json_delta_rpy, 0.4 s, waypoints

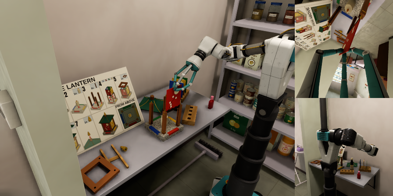R 367 308 302, 6 76 -65, -100 9 2, 0, tips 0 -7 199, 5 4 199, -4 4 200. Base. Camera -253 1062 808, 64 -58 -50, -67 -74 1

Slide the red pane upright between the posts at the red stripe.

{"arm": {"position": {"x": 1.0, "y": 0.3, "z": -71.8}, "rotation": {"roll": 0.4, "pitch": 0.5, "yaw": 0.7}, "thumb": {"thumb_x": 0.0, "thumb_y": 10.7, "thumb_z": -3.9}, "index": {"index_x": -11.9, "index_y": -7.9, "index_z": -5.1}, "middle": {"middle_x": 10.4, "middle_y": -7.3, "middle_z": -4.6}}, "base": {"forward": 0.0, "left": -0.1, "turn_left": 0.0}}
